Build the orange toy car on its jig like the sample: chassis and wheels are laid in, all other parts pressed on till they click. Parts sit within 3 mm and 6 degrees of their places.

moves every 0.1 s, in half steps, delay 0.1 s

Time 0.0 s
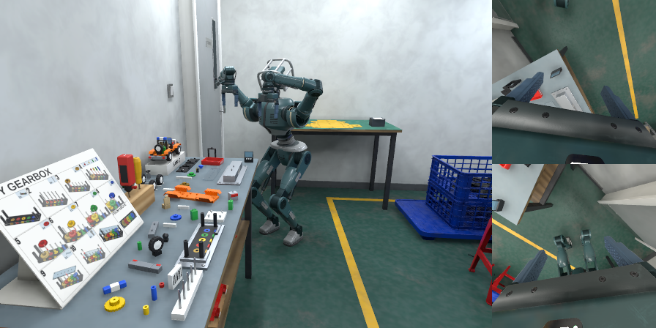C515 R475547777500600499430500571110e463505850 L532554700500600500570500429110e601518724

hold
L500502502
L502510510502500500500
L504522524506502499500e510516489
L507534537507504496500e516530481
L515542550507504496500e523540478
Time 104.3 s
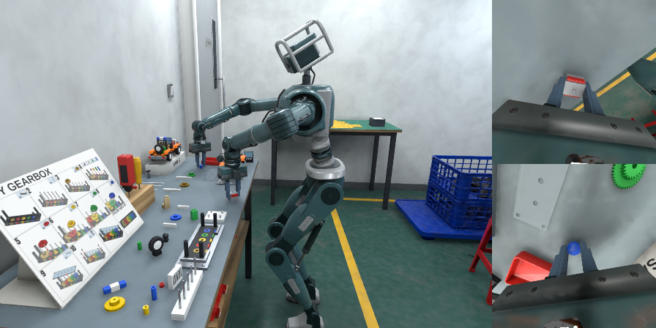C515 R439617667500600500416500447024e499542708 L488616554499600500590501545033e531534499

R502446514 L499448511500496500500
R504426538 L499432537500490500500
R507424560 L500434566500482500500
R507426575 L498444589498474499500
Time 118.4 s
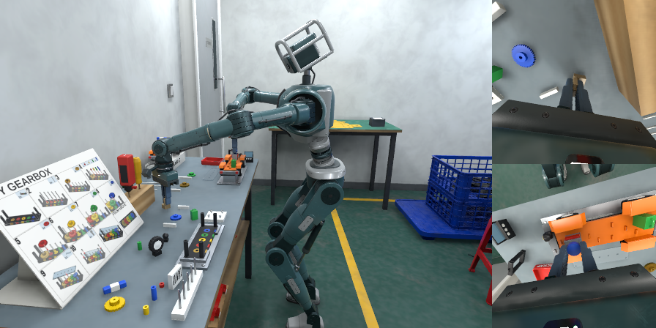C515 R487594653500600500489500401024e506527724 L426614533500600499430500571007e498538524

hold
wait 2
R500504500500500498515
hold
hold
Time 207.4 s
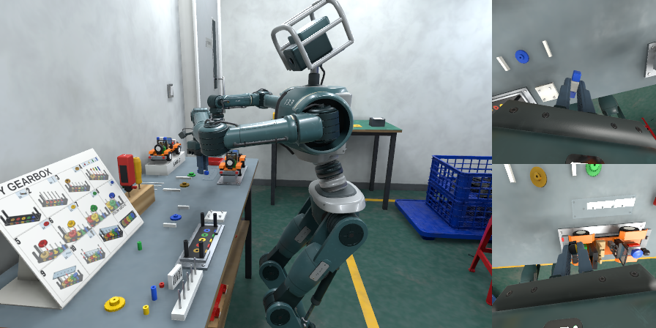C515 R469581616500600500497500600014e524528665 L460588546499600500559500580013e481541473

B498493496
R500498498502500500500 B499496498
B500493496
B499486492
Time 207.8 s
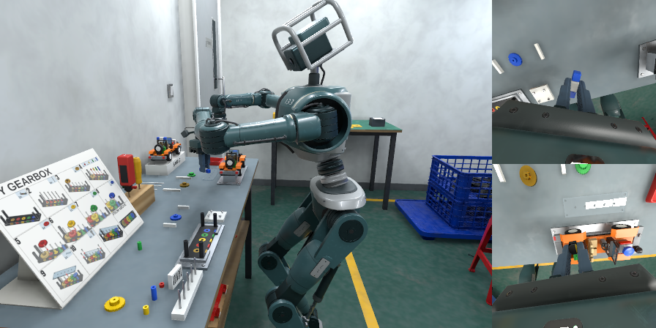C515 R470581620500600500498500600014e527528670 L461587550499600500560500580013e481541478

B498478488
B497472485
B497469484
R500502500 B497466482
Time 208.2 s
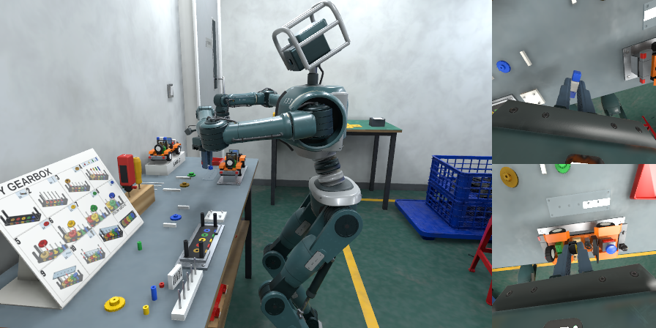C515 R473581632500600500501500600014e532528679 L462588562499600501563500578013e480541489

B497465481
B497466482
B497468483
B497472485
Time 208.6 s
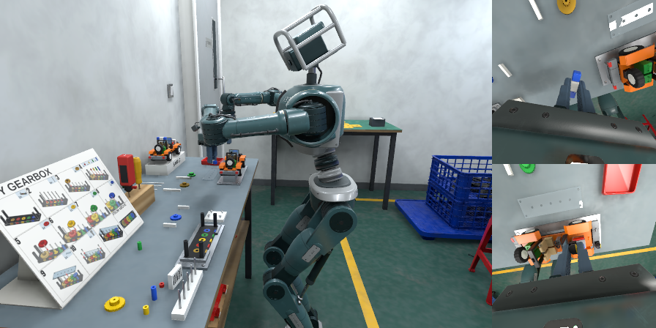C515 R481581653500600500507500600014e540528695 L465588585499600500567500574013e478541509

B498477487
B499483491
B499489494
hold
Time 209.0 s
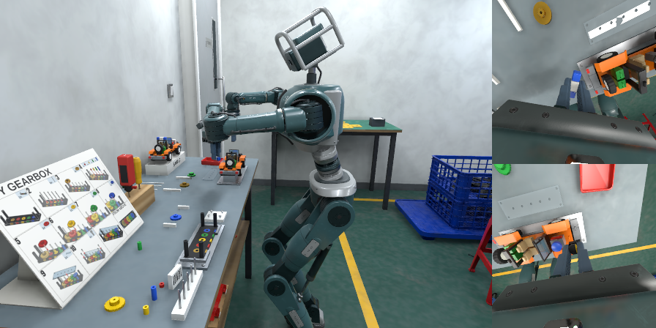C515 R485581666500600500511500599014e547528706 L467588597499600500570500572013e478541522

hold
hold
hold
hold
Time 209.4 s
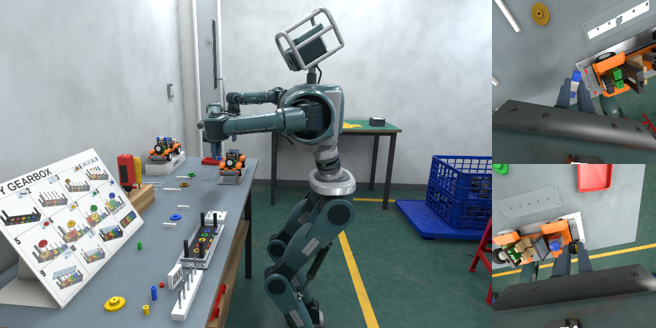C515 R486581666500600500511500599014e548528707 L467588598499600501570500571013e478541524

hold
hold
R501482506 L503478503500498500500
R502466516 L507458513500490500500
R505472544 L522456538500472500500
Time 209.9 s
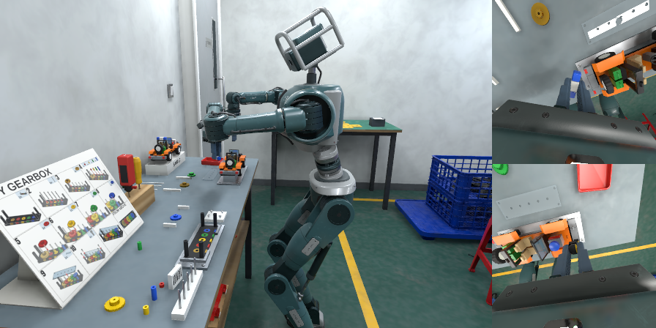C515 R486580666500600500511500599014e548528708 L468586598499600500570500572013e478540524

R508492572 L537470563500454500500
R511508582 L546482577500446500500
R511518574 L549490578500442500500
R506522548 L546492575500444500500
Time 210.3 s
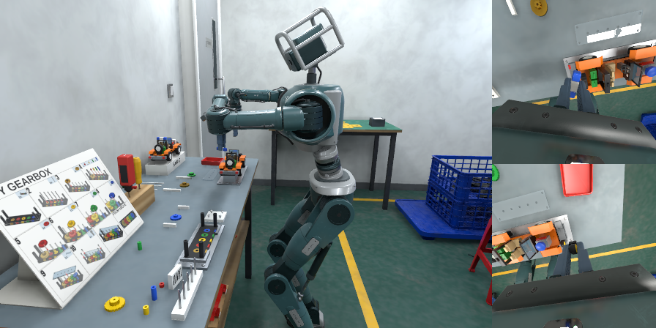C515 R487577679500600500511500599014e556528709 L474579609499600500547500588013e479536535

R502522524 L540496566500450500500
R500514508 L526508545500466500500
L514518523500482500500
L504516507
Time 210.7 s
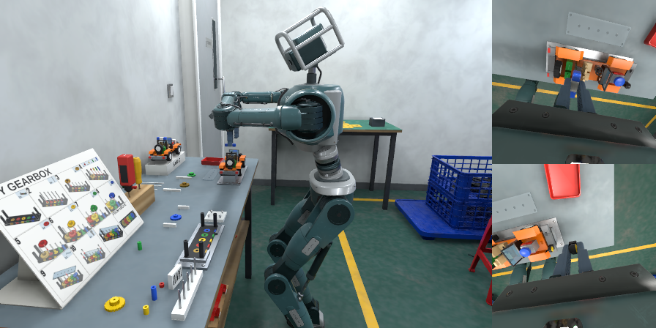C515 R488581686500600500511500599014e559530710 L483579623499600500514500599013e483535549

R500500500 L500506502
hold
hold
hold
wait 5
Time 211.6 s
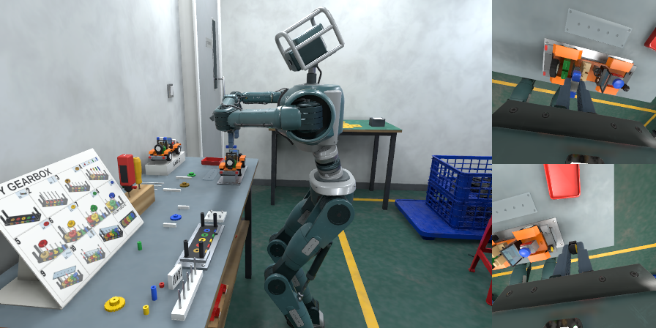C515 R488581686500600500511500599014e559530710 L483581624499600500511500599013e484536550

hold
L500512502
L500520502
L500520502
L500514500
L500510500
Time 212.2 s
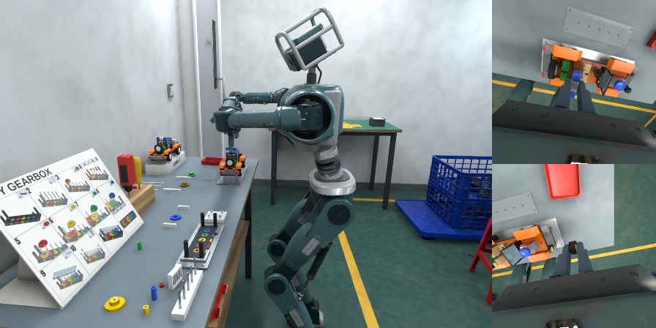C515 R488581686500600500511500599014e559530710 L483583624499600500511500599013e484538550

L500508500
L500506500
L500506500500498500500
L500506500
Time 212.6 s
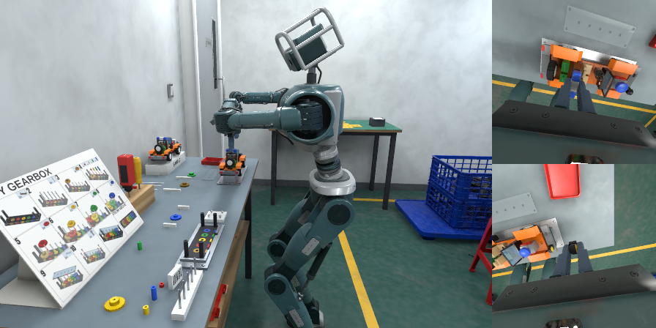C515 R488581686500600500511500599014e559530710 L483585624499600500511500599013e484539550

L500506500
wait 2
L500512500
R500500500 L500520500
L500528500
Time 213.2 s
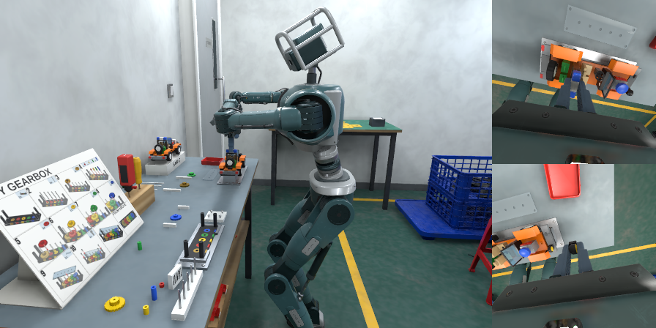C515 R488581686500600500511500599014e559530710 L483586624499600500510500599013e484539550

L500534500
hold
hold
hold
L500532500
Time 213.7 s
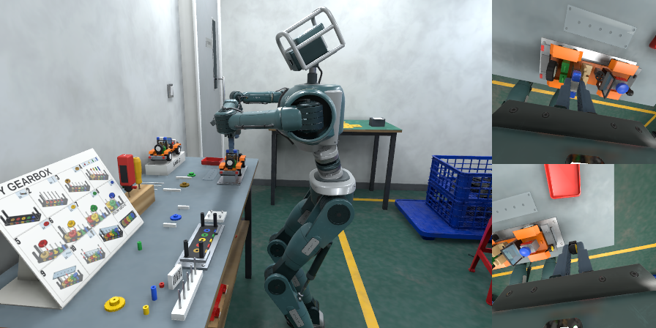C515 R488581686500600500511500599014e559530710 L483586624499600500510500599013e484539550

L500520500
L500508500
L500506500
hold
hold
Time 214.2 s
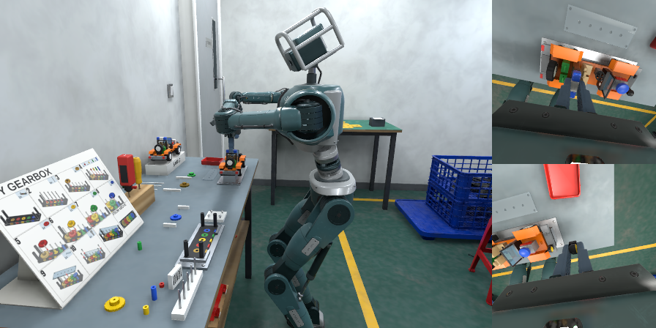C515 R488581686500600500511500599014e559530710 L483586624499600500510500599013e484539550

hold
L500506500500500500510
L500506500500500500506
hold
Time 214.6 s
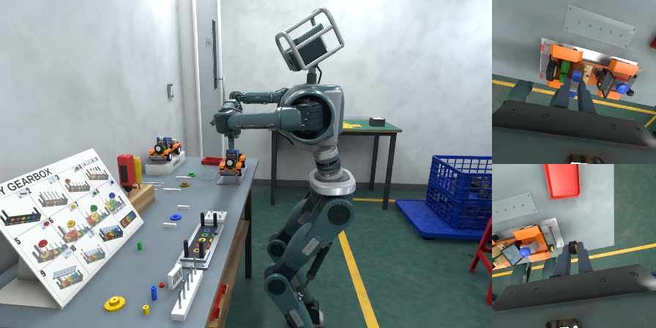C515 R488581686500600500511500599014e559530710 L483586624499600500510500599015e484539550

hold
hold
hold
hold
hold
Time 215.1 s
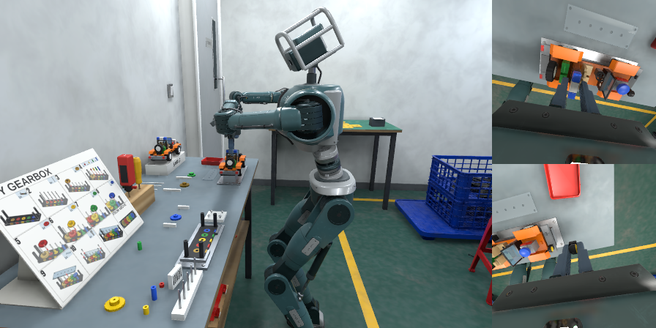C515 R488581686500600500511500599014e559530710 L483587624499600500510500599019e484539550

R500498498 L500496500
R497486488 L500472500
R495478472 L499448494500500500540
R490510451 L494448462500502500540
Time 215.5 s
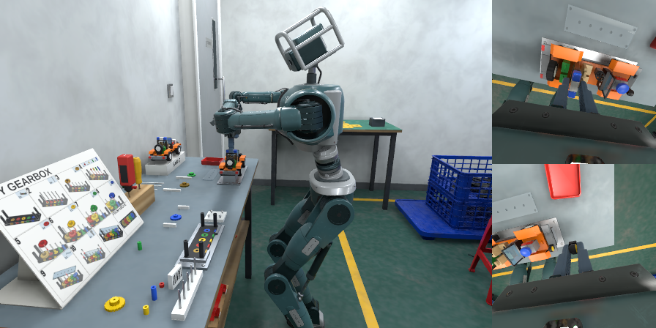C515 R488580685500600500511500599014e559529710 L483585624499600500510500599019e484538550

R485550434 L489466426500502500540
R484572430 L485492403500502500500
R487570433e456506491 L485508394500504500500e475494393
R493556456 L487514394e483494393
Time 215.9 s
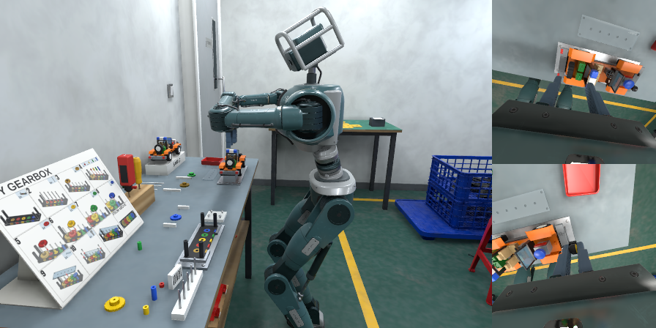C515 R485587673500600501511499599014e551531708 L481577611499600500511500599051e480535537

R496540476 L486514390500502498500
R498522492 L487516392500502498500
L486516390498504499500
L487516392
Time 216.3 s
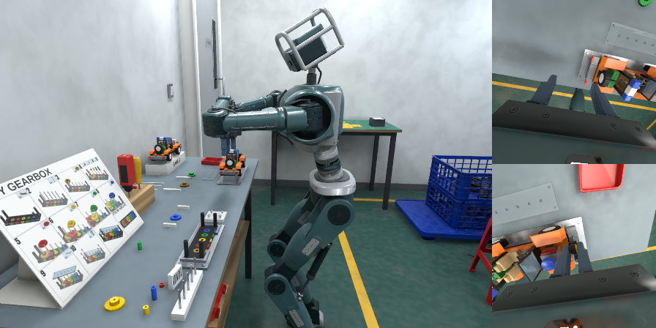C515 R484596667500600500511500599014e546532707 L479580592499600501513499599064e478536514

L487514392500502498500
L486514390500504500500
L486516390
L485516394
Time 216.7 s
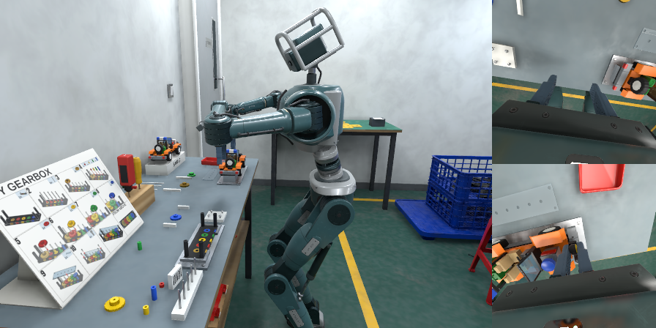C515 R484596667500600500511500599014e546532707 L476583565499600501516500599064e483538491

L485514394500502498500
L485514392500504498500
L486514390498504500500
L487516392
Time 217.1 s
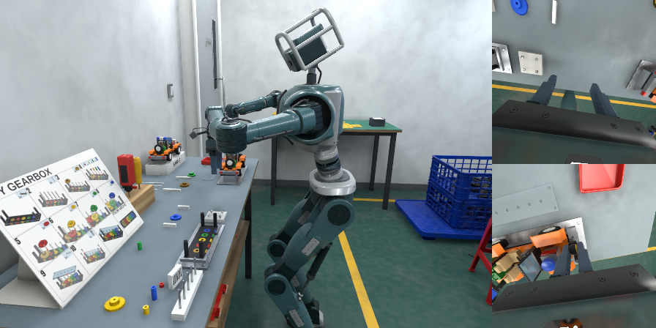C515 R484596667500600500511500599014e546532707 L473586543500600501518499598064e495539471

L485514394500502500500
L485514394500504500500
L485514392
L485514392498502500500
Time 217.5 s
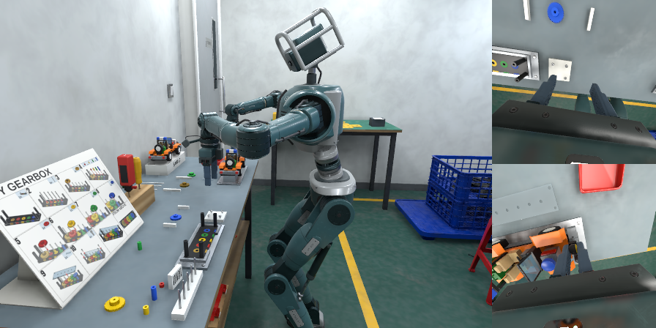C515 R484596667500600500511500599014e546532707 L471589523499600500519500598064e510538456

L484516390498502500500
L485516392500504500500
L486514390
L485514392500502500500
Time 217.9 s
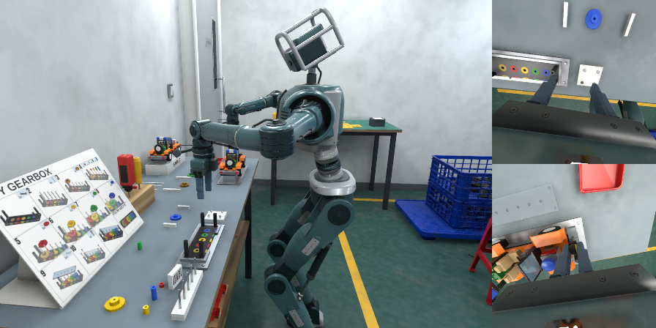C515 R484596667500600500511500599014e546532707 L467593497500600500522500598064e524536448

L485514392498502500500
L485514392498504500500
L485514392
L487516392500502500500
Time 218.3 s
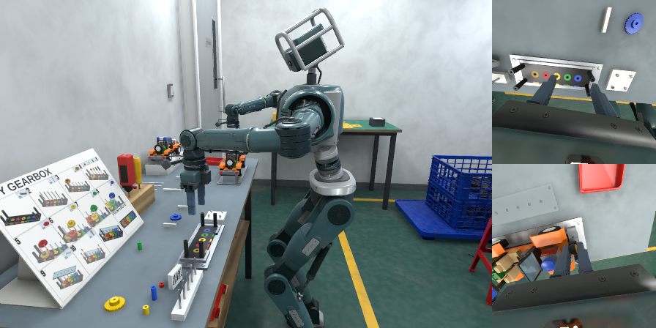C515 R484596667500600500511500599014e546532707 L464596474500600500524500597064e533535444

L487514392498504500500
L484514390
L484514390
L484516390500504500500
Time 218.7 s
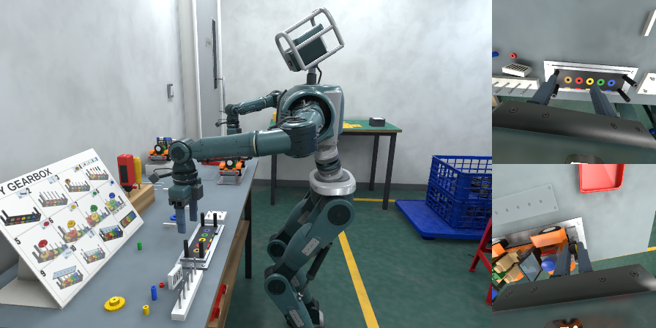C515 R484596667500600500511500599014e546532707 L462599451500600500526500597064e536534444

L485516392
L486516398498504500500
L487518408e462506512
L490524438
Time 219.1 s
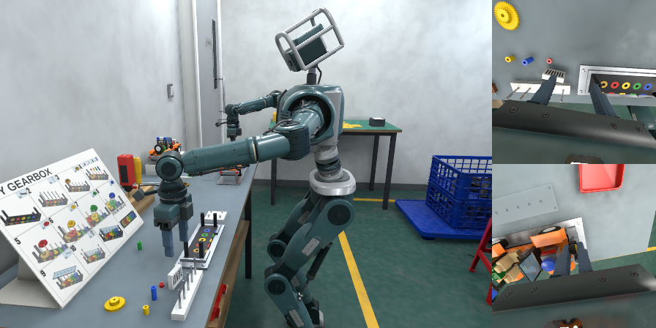C515 R484596667500600500511500599014e546532707 L459602428500600500528500596064e531536445

L495528470
L498522490
hold
hold
